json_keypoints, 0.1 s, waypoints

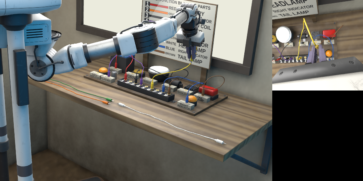R 935 50 210, 32 17 -93, 48 -88 0, 10. Base. Camera -218 -1372 727, 49 80 -36, 86 -51 5
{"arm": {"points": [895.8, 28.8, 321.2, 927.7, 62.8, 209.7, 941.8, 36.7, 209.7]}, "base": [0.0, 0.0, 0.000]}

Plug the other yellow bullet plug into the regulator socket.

{"arm": {"points": [886.5, 51.7, 278.9, 936.9, 83.8, 174.4, 944.8, 65.3, 174.4]}, "base": [-0.3, 0.2, 0.000]}
